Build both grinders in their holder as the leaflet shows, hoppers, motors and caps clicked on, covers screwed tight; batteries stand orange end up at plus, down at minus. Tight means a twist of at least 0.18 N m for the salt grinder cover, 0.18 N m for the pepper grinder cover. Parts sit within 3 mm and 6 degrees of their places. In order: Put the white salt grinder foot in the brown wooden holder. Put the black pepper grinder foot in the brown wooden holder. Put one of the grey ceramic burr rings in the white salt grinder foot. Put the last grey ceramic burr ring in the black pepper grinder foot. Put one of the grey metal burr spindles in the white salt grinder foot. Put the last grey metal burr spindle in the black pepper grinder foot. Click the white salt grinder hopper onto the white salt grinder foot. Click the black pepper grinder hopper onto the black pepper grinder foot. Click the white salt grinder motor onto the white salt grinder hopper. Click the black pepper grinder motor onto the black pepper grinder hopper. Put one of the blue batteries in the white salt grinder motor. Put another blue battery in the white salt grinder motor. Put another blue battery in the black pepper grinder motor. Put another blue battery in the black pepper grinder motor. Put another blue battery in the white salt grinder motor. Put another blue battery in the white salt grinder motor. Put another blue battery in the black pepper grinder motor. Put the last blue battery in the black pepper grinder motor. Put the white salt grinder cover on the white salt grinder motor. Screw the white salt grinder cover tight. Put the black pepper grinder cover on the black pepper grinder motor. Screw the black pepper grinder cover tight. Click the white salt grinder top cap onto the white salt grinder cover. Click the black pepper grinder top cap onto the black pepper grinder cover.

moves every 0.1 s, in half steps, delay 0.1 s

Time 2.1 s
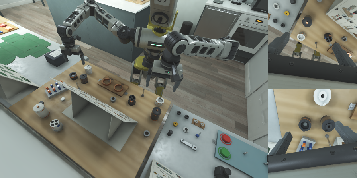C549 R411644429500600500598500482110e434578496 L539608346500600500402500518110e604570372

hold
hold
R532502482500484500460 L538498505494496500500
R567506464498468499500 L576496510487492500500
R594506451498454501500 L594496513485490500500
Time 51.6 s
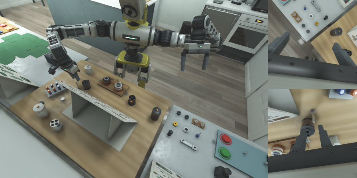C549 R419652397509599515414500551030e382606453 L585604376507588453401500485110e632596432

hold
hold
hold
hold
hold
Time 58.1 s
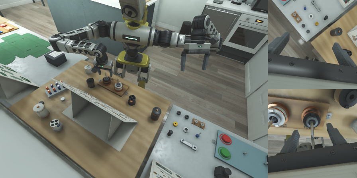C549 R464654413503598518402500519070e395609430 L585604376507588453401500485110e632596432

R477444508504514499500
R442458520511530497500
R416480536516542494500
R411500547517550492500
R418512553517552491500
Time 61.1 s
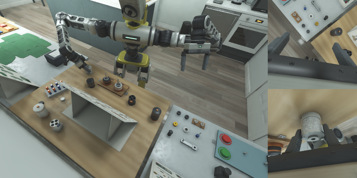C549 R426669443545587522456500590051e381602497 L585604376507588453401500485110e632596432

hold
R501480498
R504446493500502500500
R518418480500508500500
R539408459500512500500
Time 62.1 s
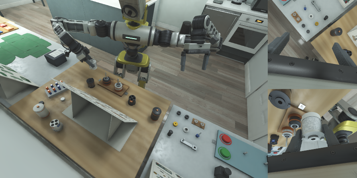C549 R444642425548587514472500596051e378604480 L585604376507588453401500485110e632596432

R596454430498522499500
R598460435498522499500
R602464438501522498500
R605476441501520498500e549480391
R610494447498518499500e560478397
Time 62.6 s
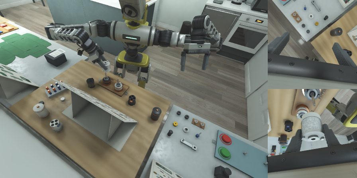C549 R470630407549587505491499600051e385602447 L585604376507588453401500485110e632596432

R591522460498514499500e550494423
R555550477499512498500e528516460
R522552490e507518490
R503528497e502510499
hold
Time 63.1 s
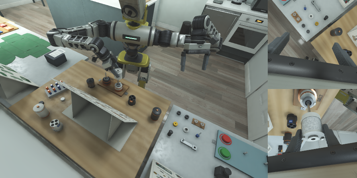C549 R487638400550586500500500600051e395601430 L585604376507588453401500485110e632596432

R498502499
hold
hold
R498514501
R498528501499498502500
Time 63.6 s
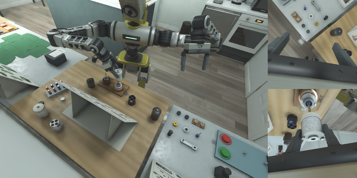C549 R487639400550586500501500600051e395602430 L585604376507588453401500485110e632596432

R498538501
R500544500500498500500
R499544502496498499500
R499540504492500500500
R501530504490500499500
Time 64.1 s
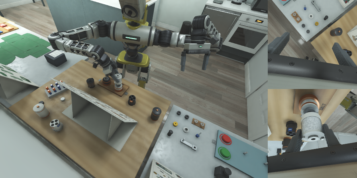C549 R487650400550587499499502600051e394607431 L585604376507588453401500485110e632596432

R501520504492500500500
R499512502496500501500
R500508500
R499504498
R499502496
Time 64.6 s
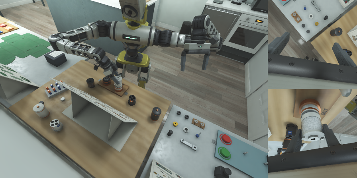C549 R487655401550586494499507600051e393610433 L585604376507588453401500485110e632596432

R499504496504500499500
R501508496508500500500
R501508498510500501500
R502506501508500500500
hold
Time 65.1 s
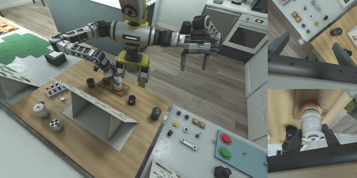C549 R487656400550587500499501600051e394610431 L585604376507588453401500485110e632596432

hold
hold
R498504499
R498508499
R498508499
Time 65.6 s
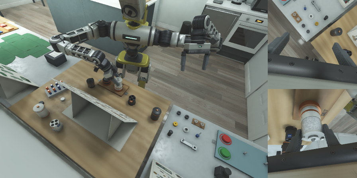C549 R487657400550586500499500600051e394611431 L585604376507588453401500485110e632596432

R498508499
R498504499
R498500499
R498494499
R498490499
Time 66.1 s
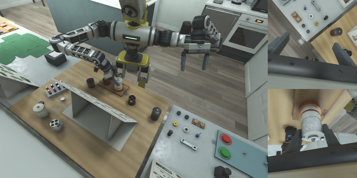C549 R487657400550586500499500600051e394611431 L585604376507588453401500485110e632596432

hold
hold
hold
R498504499
R498508499
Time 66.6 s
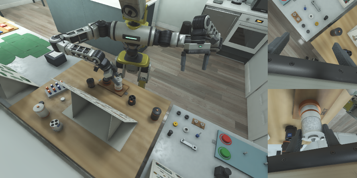C549 R487656400550586500499500600051e394611431 L585604376507588453401500485110e632596432

hold
R498502499
hold
hold
R498502499499500502519
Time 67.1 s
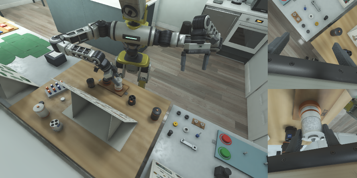C549 R487657400550586500499500600051e394611431 L585604376507588453401500485110e632596432

hold
hold
hold
R499482502e501482498
R499450502
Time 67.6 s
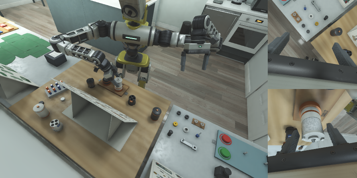C549 R487657400550587500499500600070e394611431 L585604376507588453401500485110e632596432

R480436513501492502500
R445446532500480508500
R416470546499468512500
R398494549497462516500
R391508545497458518500
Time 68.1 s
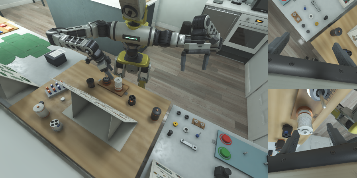C549 R473645407543590507482501598070e389604438 L585604376507588453401500485110e632596432

R386514539496454520500e470494573
R384518532494454519500
R382520526492454519500
R382524519491456516500
R382528511490458514500
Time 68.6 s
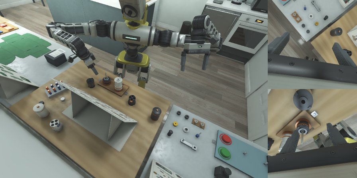C549 R442649416523596515444501583070e381604458 L585604376507588453401500485110e632596432

R398538505492466512500
R429548500493476510500
R461542499496484507500
R484520499
hold
